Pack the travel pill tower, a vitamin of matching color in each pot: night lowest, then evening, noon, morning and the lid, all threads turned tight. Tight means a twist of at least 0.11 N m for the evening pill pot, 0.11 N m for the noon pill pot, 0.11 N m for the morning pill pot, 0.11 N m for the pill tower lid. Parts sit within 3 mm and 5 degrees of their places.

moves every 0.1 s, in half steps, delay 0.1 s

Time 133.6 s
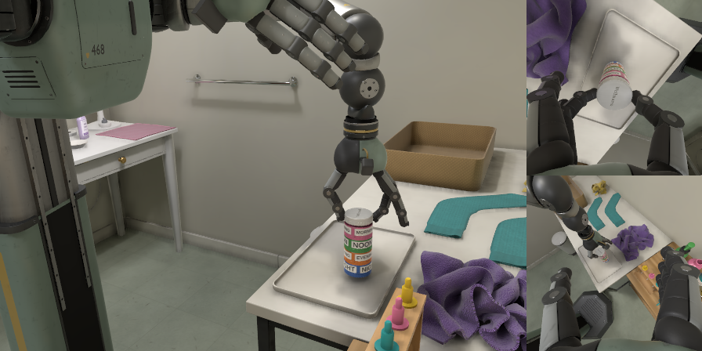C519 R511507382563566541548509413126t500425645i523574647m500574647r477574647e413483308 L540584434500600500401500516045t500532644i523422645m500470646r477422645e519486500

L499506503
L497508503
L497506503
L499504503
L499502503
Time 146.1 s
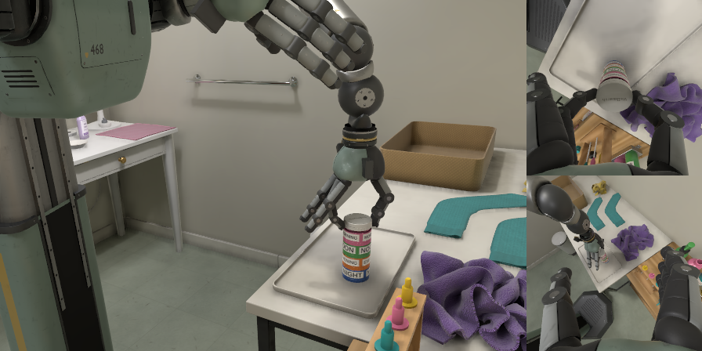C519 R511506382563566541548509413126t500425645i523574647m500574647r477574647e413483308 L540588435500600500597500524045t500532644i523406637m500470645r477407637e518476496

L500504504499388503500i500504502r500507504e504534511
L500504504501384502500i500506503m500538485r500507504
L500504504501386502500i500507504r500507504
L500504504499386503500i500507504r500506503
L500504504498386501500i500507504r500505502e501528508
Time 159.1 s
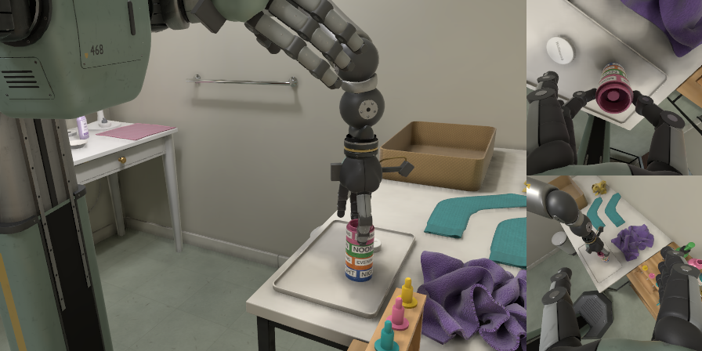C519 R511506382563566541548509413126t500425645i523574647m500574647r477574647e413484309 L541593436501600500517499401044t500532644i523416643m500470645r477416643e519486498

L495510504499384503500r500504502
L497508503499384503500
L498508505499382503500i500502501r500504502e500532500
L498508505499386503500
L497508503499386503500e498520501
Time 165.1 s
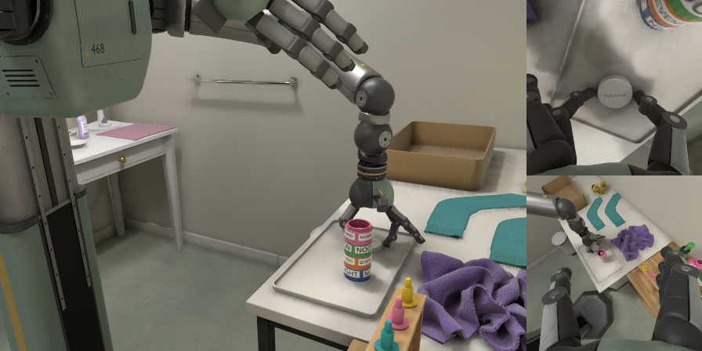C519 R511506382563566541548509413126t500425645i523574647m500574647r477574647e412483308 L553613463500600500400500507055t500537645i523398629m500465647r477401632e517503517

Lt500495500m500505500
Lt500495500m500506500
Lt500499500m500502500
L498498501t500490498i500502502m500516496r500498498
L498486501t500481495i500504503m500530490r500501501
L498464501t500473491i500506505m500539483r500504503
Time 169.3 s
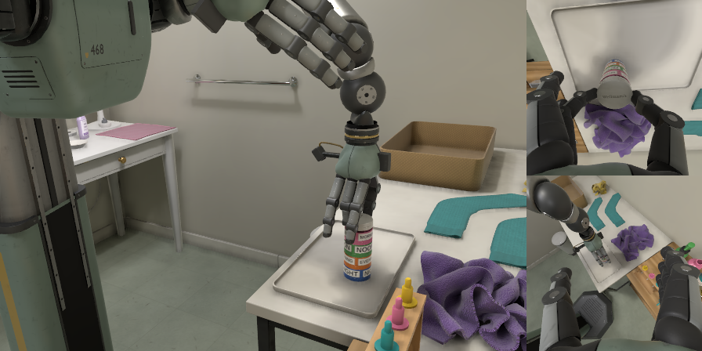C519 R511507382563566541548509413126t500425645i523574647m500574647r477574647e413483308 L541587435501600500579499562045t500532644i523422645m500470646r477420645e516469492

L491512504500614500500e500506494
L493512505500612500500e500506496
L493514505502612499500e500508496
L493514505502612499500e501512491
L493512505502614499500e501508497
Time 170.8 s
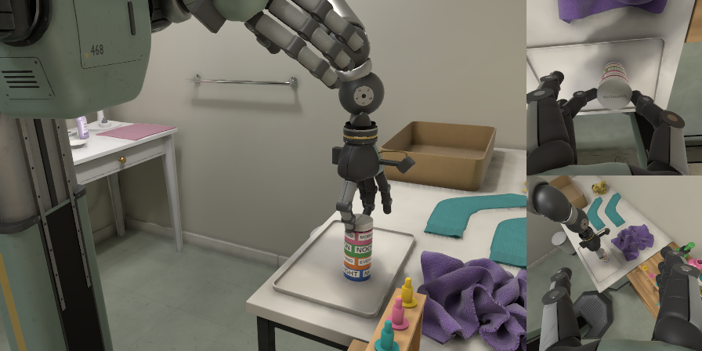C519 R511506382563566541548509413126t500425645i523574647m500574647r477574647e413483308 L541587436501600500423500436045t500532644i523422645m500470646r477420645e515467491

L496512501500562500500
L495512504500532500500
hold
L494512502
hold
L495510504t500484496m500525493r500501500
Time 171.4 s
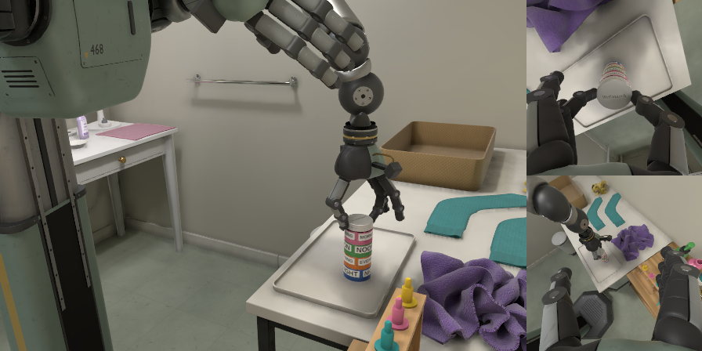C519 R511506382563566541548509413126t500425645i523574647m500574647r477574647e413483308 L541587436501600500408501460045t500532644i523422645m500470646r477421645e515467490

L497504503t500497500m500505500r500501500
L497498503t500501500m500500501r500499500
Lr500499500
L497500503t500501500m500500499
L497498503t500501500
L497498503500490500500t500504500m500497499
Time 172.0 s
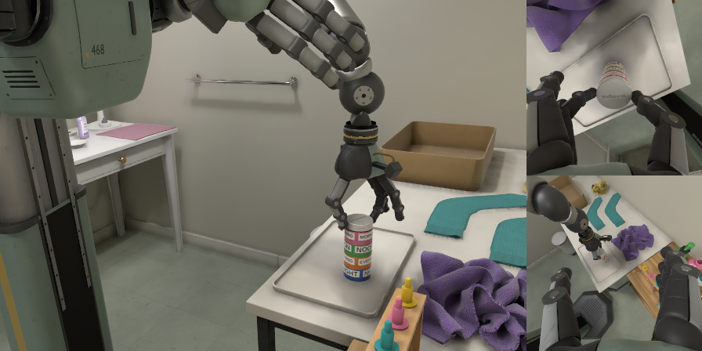C519 R511506382562566541548509413126t500425645i523574647m500574647r477574647e412483308 L541587436500600500408500461050t500534644i523422645m500467646r477420645e515466491

L499498503500466500500t500508500i500489494m500493500r500490494e509528512
L499498503499438503500i500483491r500487492
L500500504499412503500t500504501i500483490m500496501r500486492
L500498504500394500500i500486490r500487491
L499498503500388500500i500494495r500489492
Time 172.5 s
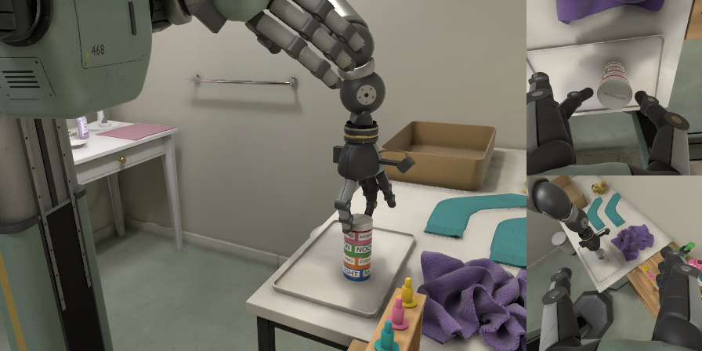C519 R511506382563566541548509413126t500425645i523574647m500574647r477574647e413483308 L541587436500600500451500413063t500541645i523405636m500461647r477406636e517474496

L498498501499386503500i500491492
L498500501499386503500r500496496
L499500503501386502500r500498498
L499498503500386500500i500496496r500497497e502524506
L499498503498386501500i500496496r500497498
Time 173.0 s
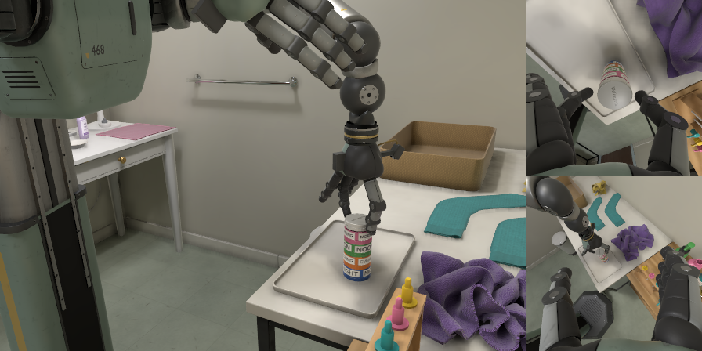C519 R511507382563566541548509413126t500425645i523574647m500574647r477574647e413484309 L541587436500600500554500416063t500541645i523400632m500461647r477401632e519482499

L499498503498386501500
L499498503499384503500i500496496r500497497e499524503
L497500503499384503500r500498498e503514497
L498500501499384503500e500500494
Re506508498 L498500501501388502500e499500492
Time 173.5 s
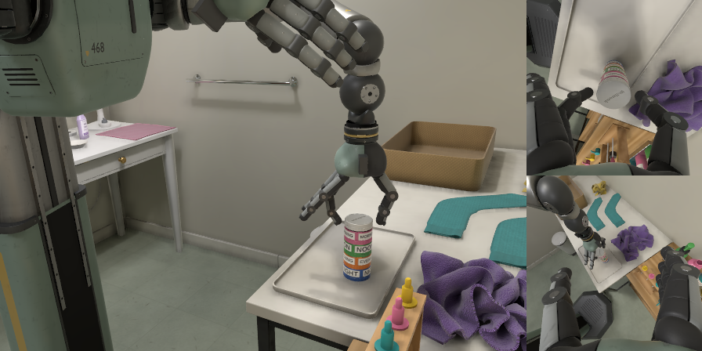C519 R511507382563566541548509413126t500425645i523574647m500574647r477574647e412483308 L541587436500600500600500509063t500541645i523401632m500461647r477398629e519486501

L498496501501386502500e501502491
Re503498501 L499498503498384501500i500496496e500498496
L499500503498386501500e501502497
L499498503499386503500e500504496
L499498503499392503500e500504496
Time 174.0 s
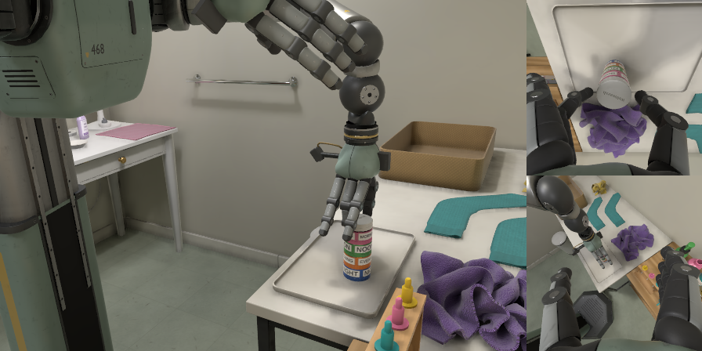C519 R511507382563566541548509413126t500425645i523574647m500574647r477574647e412483308 L541587436500600500539500592063t500541645i523401633m500461647r477397629e519486501

L499498503500414500500i500496496e502494493
L499498503500440500500
L498498501498472501500
hold
L497500503500500500500i500496496
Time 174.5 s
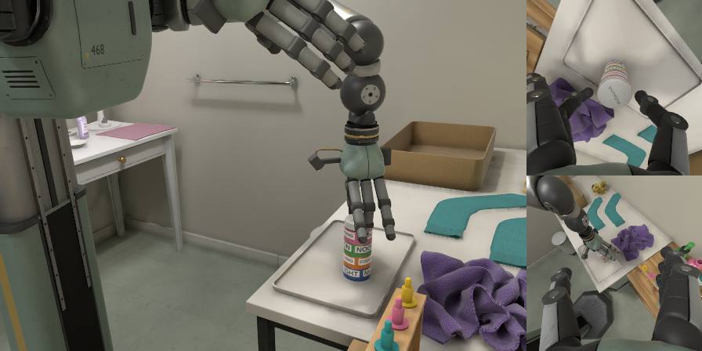C519 R511506382563566541548509413126t500425645i523574647m500574647r477574647e412483308 L541587436500600500493500600063t500541645i523402633m500461647r477397629e519486501

hold
L499498503
hold
Li500496496
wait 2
Lt500497500i500495496m500503500
Lt500495500m500505500
Lm500505500
Lt500495500m500505500
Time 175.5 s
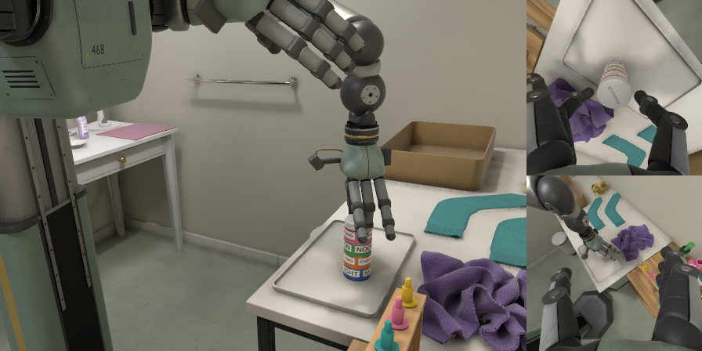C519 R511507382563566541548509413126t500425645i523574647m500574647r477574647e412483308 L541587436500600500494500600057t500538645i523400631m500464647r477397629e519486501

Lt500495500m500505500
Lt500495500m500505500
Lt500495500m500505500
Lt500497499m500505499
Lt500487497i500501501m500520495r500504504
Lt500478493i500505504m500534487r500506505
L497500503t500474491i500508506m500539484
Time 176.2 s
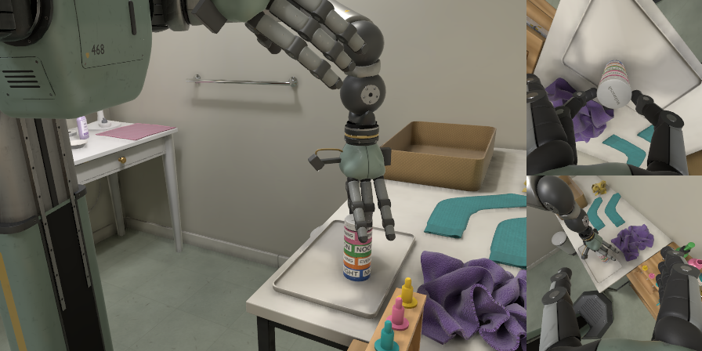C519 R511507382563566541548509413126t500425645i523574647m500574647r477574647e412483308 L541587436500600500494500600046t500533645i523400631m500470647r477400631e519486501

L497502503t500473491i500507506m500539484r500506505
L499506503500510500500i500506505r500506505
L499510503500534500500i500507504r500507505
L496512501500562500500r500507505e500490487
L496512501499588498500e496478482
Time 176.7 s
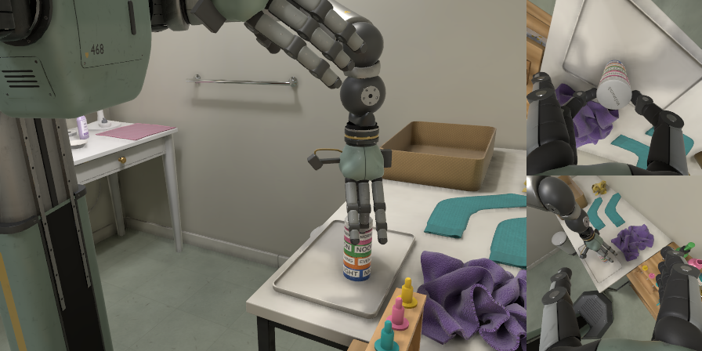C519 R511506382563566541548509413126t500425645i523574647m500574647r477574647e413483308 L541587436500600500518500598045t500532644i523412641m500470646r477409639e519485500

L496510501501608497500i500499499r500505503
L496510501502614499500
L496510501502614499500
L494510502500616500500r500503501
L494510502500616500500e493474477
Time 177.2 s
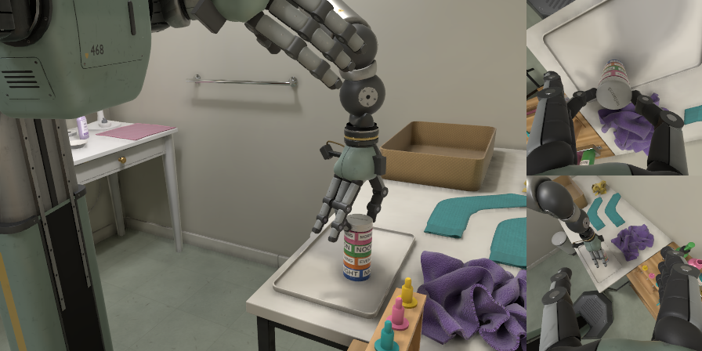C519 R511507382563566541548509413126t500425645i523574647m500574647r477574647e413483309 L541587436500600500593500536045t500532644i523416643m500470646r477415642e518477496

L494510502499616498500r500503502e494480479
L494510502501614497500r500505502e496492484
L495510504502612499500e499506492
L495512504500614500500r500502501e500506494
L495514504499614498500r500502501e499504492
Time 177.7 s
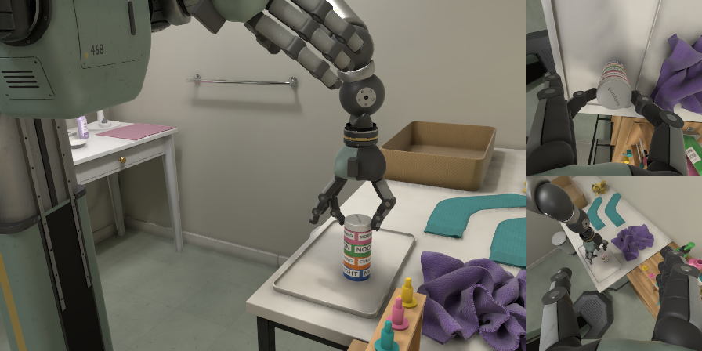C519 R511507382563566541548509413126t500425645i523574647m500574647r477574647e413483309 L541588436500600500576500435045t500532644i523416643m500469646r477421644e517473494

L495516504501614497500e500508496
L495518504501614497500e501516491
L497520503500614500500e502518493
L497520503500614500500e502516499
L497520503499614498500e503518501
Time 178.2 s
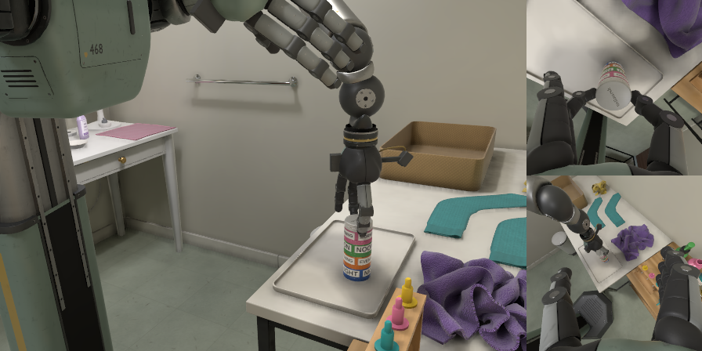C519 R511506382563566541548509413126t500425645i523574647m500574647r477574647e413483309 L541588436500600500481500402045t500531644i523416643m500469646r477422645e517473494

L497518503501616497500e502516499
L496518506502606499500e500508494
L494518507502588499500
L495516504500564500500
L495516504501538502500
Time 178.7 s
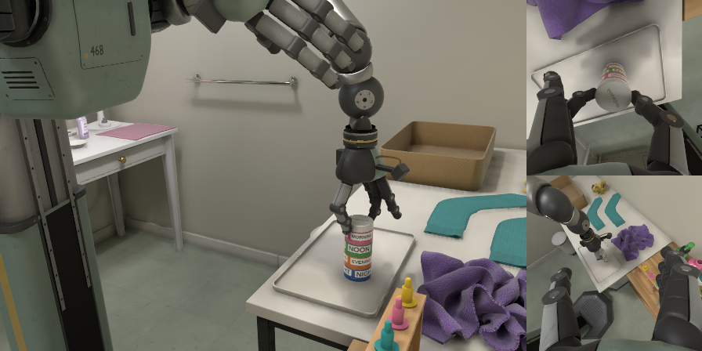C519 R511506382563566541548509413126t500425645i523574647m500574647r477574647e413484309 L541588435501600500413501451044t500531644i523416643m500469646r477422645e516471492

L496516506501520502500
L496516506501512502500
L496516506501508502500
hold
hold
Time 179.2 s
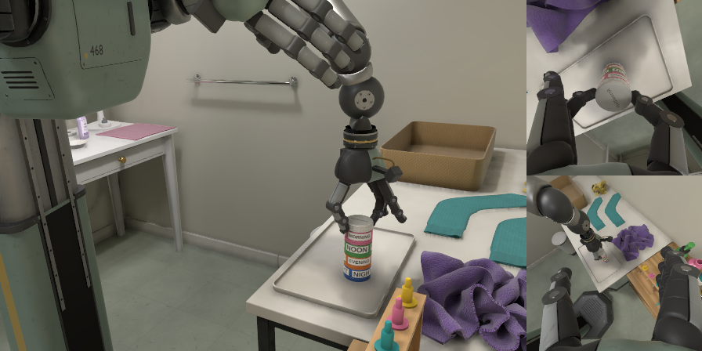C519 R511506382563566541548509413126t500425645i523574647m500574647r477574647e413484309 L541588436501600500408501460044t500531644i523416643m500469646r477422645e516471492

L497508503t500485496i500497498m500525493
L497502503t500497500i500499500m500505500
L497500503t500501500m500500501
Lm500499500
L497500503
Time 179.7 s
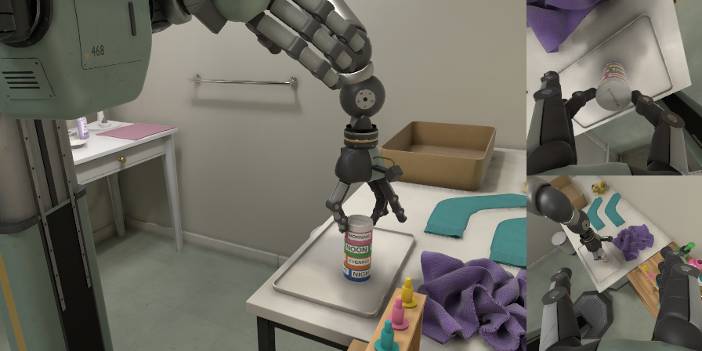C519 R511507382562566541548509413126t500425645i523574647m500574647r477574647e413484309 L541588436500600500408500461049t500533644i523416643m500467647r477422645e516470492

Lt500501500i500501501
L497496503t500504500i500497498m500497500r500496498
L499494503500496500500t500507500i500490493m500495500r500487493
L499486503498474501500t500507500i500489492m500494500r500484491
L499480503498448501500t500504500i500484488m500497500r500485491
L500476504500418500500r500489492
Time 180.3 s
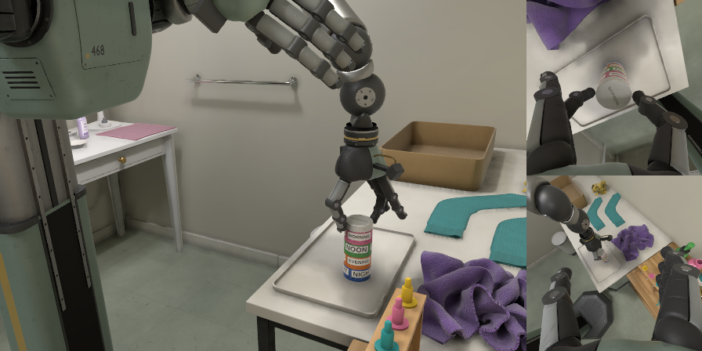C519 R511506382563566541548509413126t500425645i523574647m500574647r477574647e413483309 L541586436500600500414500449059t500539644i523411640m500462646r477409639e516470494

L499476503500400500500t500500501r500492493
L499484503498408501500i500495496
L499494503499432503500i500496497
L499498503501462502500i500496496r500498498
Li500496496r500497498
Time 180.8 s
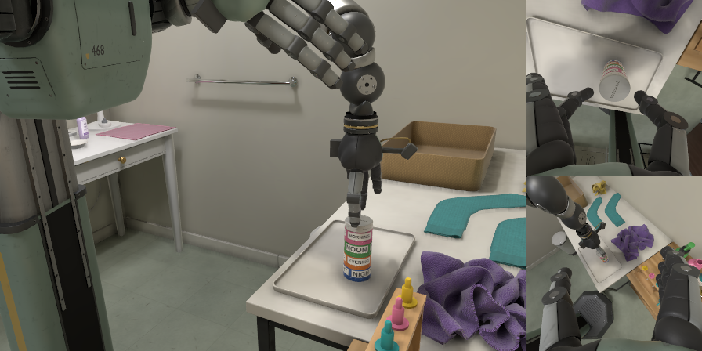C519 R511506382563566541548509413126t500425645i523574647m500574647r477574647e413483308 L541582436500600500472499404061t500539645i523401632m500461646r477404634e518474498

hold
Li500498498
Lr500496497
Lr500496497
Lr500496496
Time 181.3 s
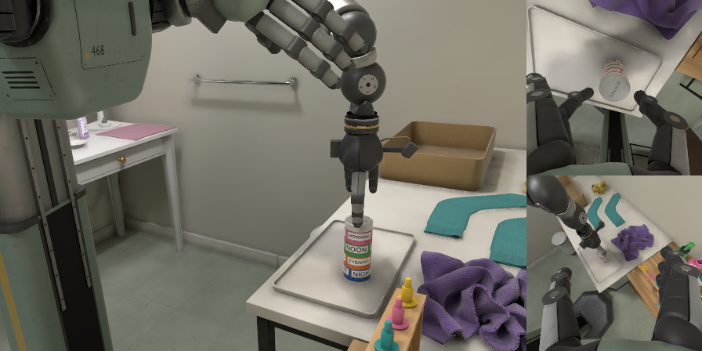C519 R511506382563566541548509413126t500425645i523574647m500574647r477574647e413483308 L541582436500600500473500404060t500539645i523403634m500461646r477401632e518474497

Li500497498r500497497
Lr500496497
Li500496496r500497498
Lt500498500i500496496m500502500r500497497
L497500503t500495500i500497497m500505500
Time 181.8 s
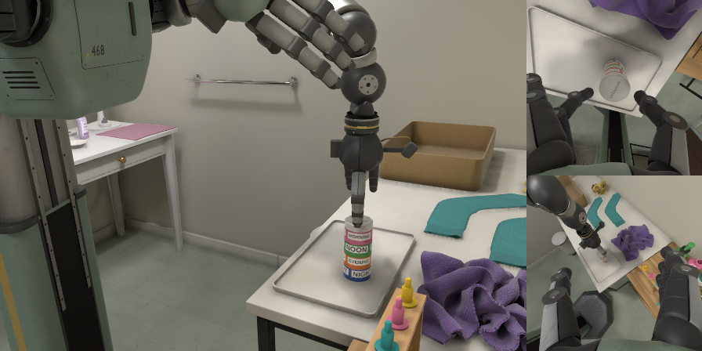C519 R511506382563566541548509413126t500425645i523574647m500574647r477574647e413483308 L541582436500600500473500404060t500539645i523400631m500462646r477399630e518474497

L497502503t500491500m500509500r500499499
Lt500489500m500511500
L499502503t500498500m500503500
Lt500489497i500503503m500516496r500499499
Lt500498500i500499500m500501500r500498498
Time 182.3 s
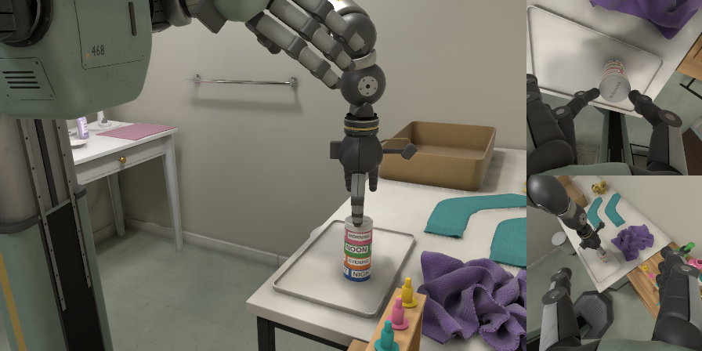C519 R511507382563566541548509413126t500425645i523574647m500574647r477574647e413483308 L541583436500600500473500404041t500531645i523398629m500472646r477400631e518474497

Lt500496500m500504501
Lt500493499i500501501m500508499r500498498
Lt500500501i500500499m500500501r500497497
L499500503t500496499i500499499m500505499
L499504503t500502500i500498498m500495501
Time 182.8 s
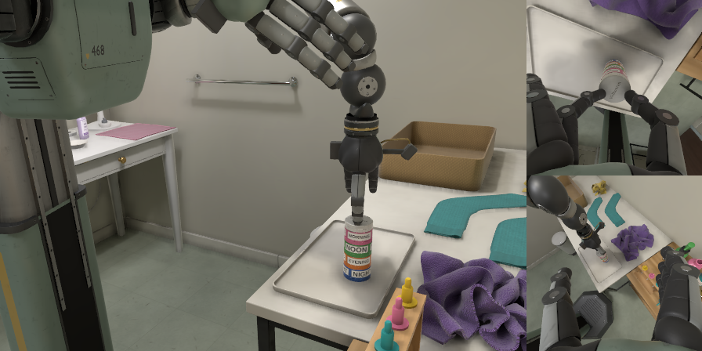C519 R511506382563566541548509413126t500425645i523574647m500574647r477574647e413483309 L541583436500600500473500404029t500525645i523400632m500479646r477401632e518474497

L499510503m500497501
L497518503i500497497m500496501
L497526503t500501501m500496502
L496532501m500495503
L497536503498504501500t500499500i500498498m500499502
